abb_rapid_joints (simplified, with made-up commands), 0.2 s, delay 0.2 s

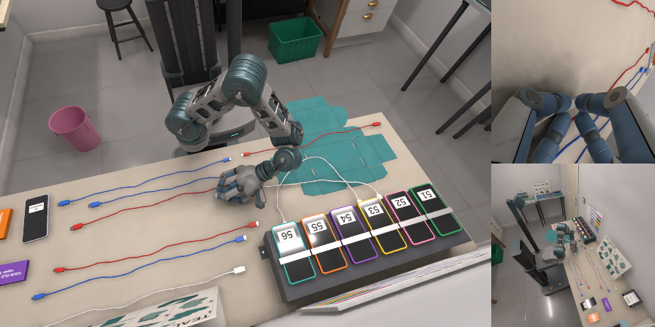R joints 24 -82 36 116 53 66 158, 416 -13 844, -10 -76 -64, -76 -36 54, 14, tips 0 -16 157, 17 0 157, 0 16 158, -16 0 157. Torso joints 518. Base. Camera 779 -64 1668, -47 17 -86, 29 96 2
MoveAbsJ [23.7,-81.5,35.7,116.2,53.3,66.2,157.8], v10, fine, tool0;
g_MoveTo 13.6;
Set_thumb [0.0,-16.2,157.4];
Set_index [16.6,0.0,157.2];
Set_middle [0.0,16.3,157.5];
Set_ring [-16.1,0.0,157.5];
Set_torso [517.8];
Set_base [0.0,0.0,0.0];

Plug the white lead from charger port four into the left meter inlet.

MoveAbsJ [24.1,-81.6,35.5,116.6,53.1,65.9,157.8], v10, fine, tool0;
g_MoveTo 7.9;
Set_thumb [0.0,-11.3,157.4];
Set_index [12.6,0.0,157.2];
Set_middle [0.0,11.3,157.6];
Set_ring [-11.1,0.0,157.5];
